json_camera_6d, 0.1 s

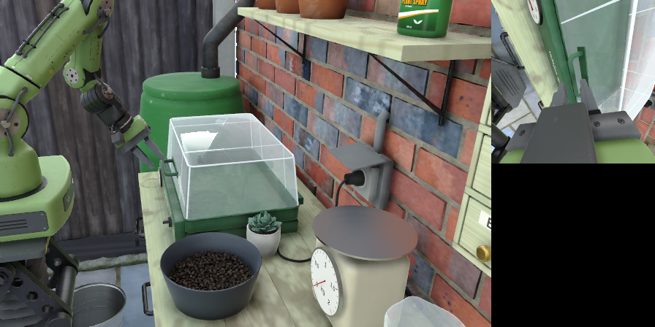R -251 -11 1223, 56 69 45, 79 -62 -3, 27. Camera 619, 1 -92 -38
{"arm": {"position": [-0.251, -0.011, 1.223], "rotation": [-0.262, -0.370, 0.892, 0.786, -0.618, -0.025], "gripper": 0.027}}

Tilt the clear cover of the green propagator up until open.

{"arm": {"position": [-0.240, 0.002, 1.232], "rotation": [-0.262, -0.370, 0.891, 0.786, -0.618, -0.026], "gripper": 0.027}}
